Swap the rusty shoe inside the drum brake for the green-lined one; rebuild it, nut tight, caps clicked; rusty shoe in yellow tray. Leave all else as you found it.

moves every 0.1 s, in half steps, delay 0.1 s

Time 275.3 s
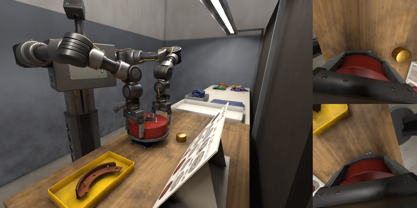C516 R471588424501600501429500571110e424491395 L507588460499600500571500430110e527488509

R486494493 L506494510
R485492488 L509492513
R493478493 L507478507
R500458496 L504458502
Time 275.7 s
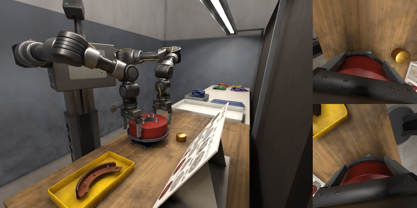C516 R469586423502600502429500571110e422489391 L508586462498600498570500429110e528487513

R501432497 L502428499
R495414496 L503414498500502500500e493442512
R480408484 L523428480500514500500e491450497
R462416467 L546462464502526499460e490470478
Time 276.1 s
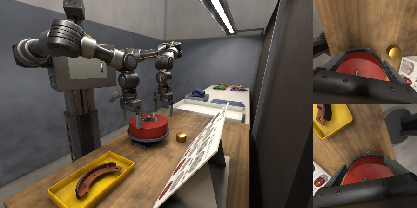C516 R467568421502600502430501571110e419478389 L512571460498600498566500425110e527478515

R444446443 L561512451502534499500e492504458
R433478429499500503500 L567552445502536499500e494526449
R424498423 L568574447501536497500
R421504422e429490434 L566574448501536497500
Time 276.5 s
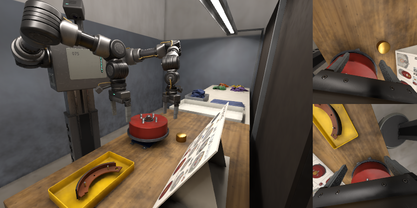C516 R455564409502600501430500571110e407472376 L523579450498600500548500412074e525481506

R420506423499500503500 L561568454500534496500
R420506423 L554560458500530496500
R421506425498500501500 L542548466500522496500
R422506424498500501500 L530534476499516498500
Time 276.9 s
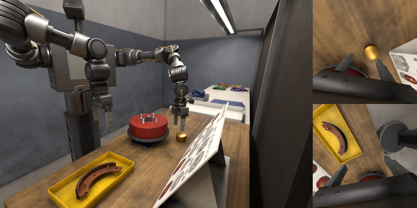C516 R437565392501600500429501571110e390472364 L535591441500600500528500404070e522490494

R428504430 L516518487
R436504437499500503500e431498466
R451502453 L501500502499500498500
R466502469
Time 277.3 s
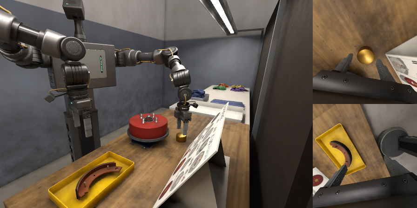C516 R426566381500600500429500571110e376472356 L536593440500600500526500403070e521492492

R483502485
hold
hold
L500500500
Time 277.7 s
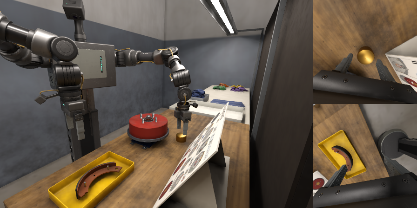C516 R424566379500600500429500571110e373472355 L536593440500600500526500403070e521492492

R500498500
hold
hold
R500498500
R500498500
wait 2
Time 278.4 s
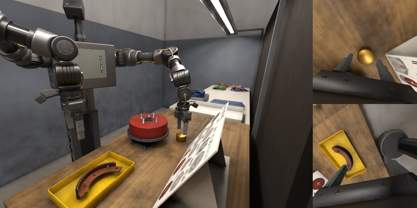C516 R424566379500600500429500571110e373472355 L536593440500600500526499403070e521492492

L498516497
L497532495
L497542495
L500542496500502500500
L501538497
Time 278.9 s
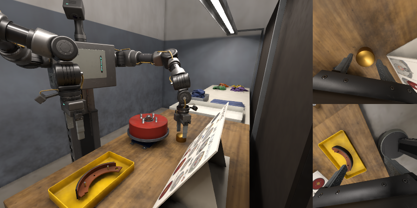C516 R424566379500600500429500571110e373472355 L536600439500600500525500403070e520497489

L498532501
L500518500
hold
hold
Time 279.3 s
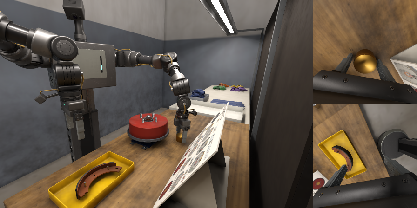C516 R424566379500600500429500571110e373472355 L536605439500600500525500403070e519500488

L500498500500500500460
L500498500500500500460
L500500500500500500460
L500500500500500500460
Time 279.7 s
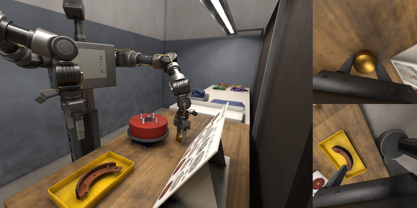C516 R424566379500600500429500571110e373472355 L536605439500600500525500403057e519500488

L500500500500500500490
L500500500500500500490
L500500500500500500490
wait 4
L500480500
L500456500
L500430500
L497414502
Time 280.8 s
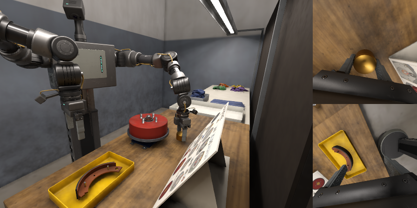C516 R424566379500600500429500571110e373472355 L536597439500600500525500403057e520495490

L491404501
L482402502
L462410503
L437422502
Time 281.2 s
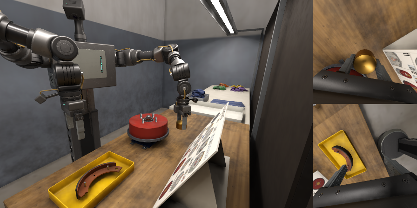C516 R424566379500600500429500571110e373472355 L533580439500600499525499403057e522482495

L415440505
L403454505
L397460507501498502500e492466498
L396462505
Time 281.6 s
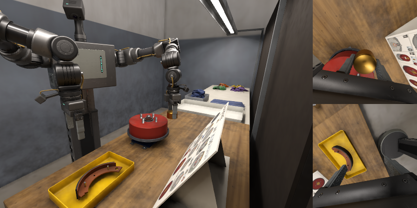C516 R424566379500600500429500571110e373472355 L516569440501600499525499403057e521475497

L394464506
L396468505
L411490505
L428514503
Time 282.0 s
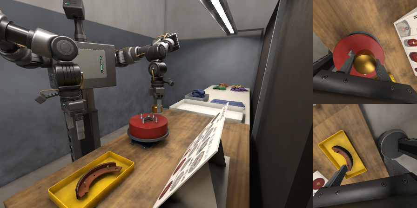C516 R424566379500600500429500571110e373472355 L494562442501600499526499403057e518470493

L459532503
L486534500
L498524501
L500510500500500500500
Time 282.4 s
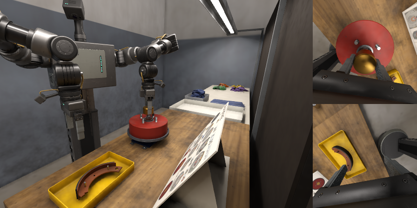C516 R424566379500600500429500571110e373472355 L489568442500600500526500403057e518475490

L498500501
hold
hold
L501502502
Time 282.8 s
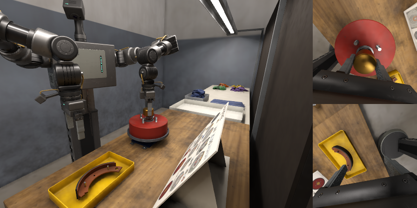C516 R424566379500600500429500571110e373472355 L489568442500600500526500403057e518475490

L501504502500502500500
hold
L500502500
L500514500
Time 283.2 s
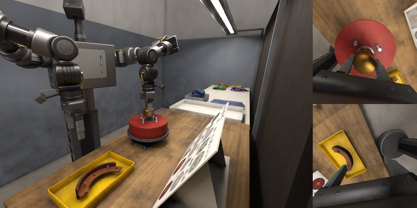C516 R424566379500600500429500571110e373472355 L489568442500600500525500403057e518475490

L500528500
L500534500
L500530500e501516494
L500522500e498510494
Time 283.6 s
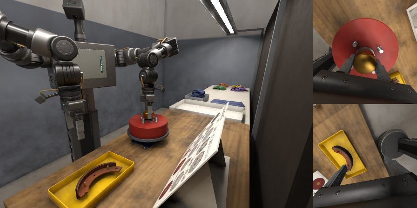C516 R424566379500600500429500571110e373472355 L489574442500600500525500403057e518479489

L500516500
L498512501
L498518501
hold
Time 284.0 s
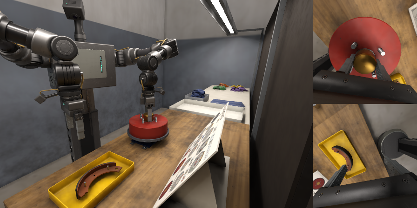C516 R423566379500600500429500571110e373472355 L489576442500600500525500403057e518480489

hold
L498510501
L498506501
L498500501
L498494501
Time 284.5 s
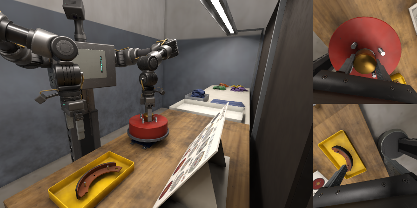C516 R424566379500600500429500571110e373472355 L489576442500600500525500403057e518480489

hold
hold
hold
L498494501500500500513
hold
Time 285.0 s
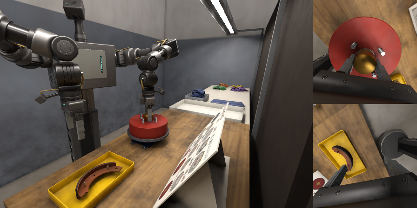C516 R424566379500600500429500571110e373472355 L489576442500600500525500403058e518480489

hold
hold
L500488500
L502468499
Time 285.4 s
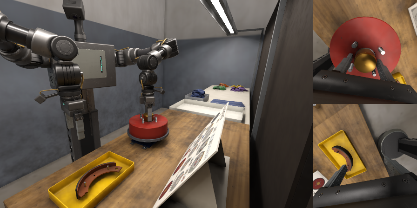C516 R424566379500600500429500571110e373472355 L489573442500600500525500403070e518479489

L500446500
L499434503
L498428501e490442514
L500426500e485432514
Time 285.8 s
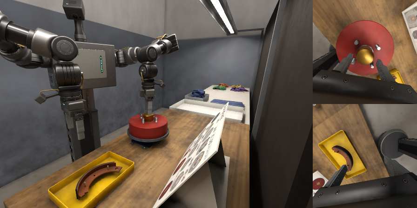C516 R424566379500600500429500571110e373472355 L489562442500600500525499403070e517470492

L500434500e479428511
L500446500
L500462500
L500480500
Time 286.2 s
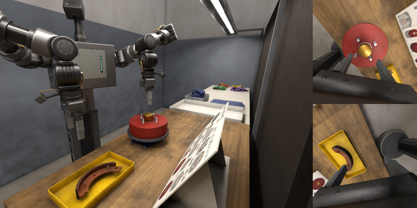C516 R424566379500600500429500571110e373472355 L489550442500600500525500403070e514459494

hold
hold
hold
hold
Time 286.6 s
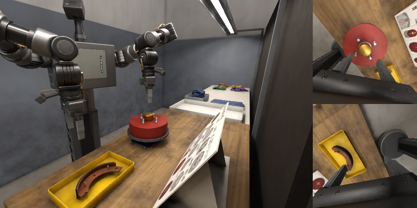C516 R424566379500600500429500571110e373472355 L489550442500600500525500403070e514459494

hold
hold
hold
hold
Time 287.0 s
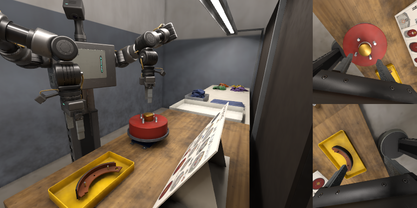C516 R424566379500600500429500571110e373472355 L489550442500600500525500403070e514459494

hold
hold
hold
hold
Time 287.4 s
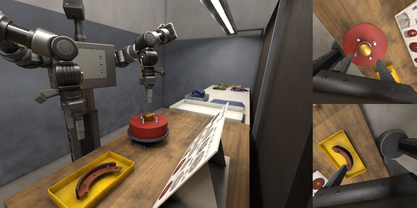C516 R424566379500600500429500571110e373472355 L489550442500600500525500403070e514459494

done
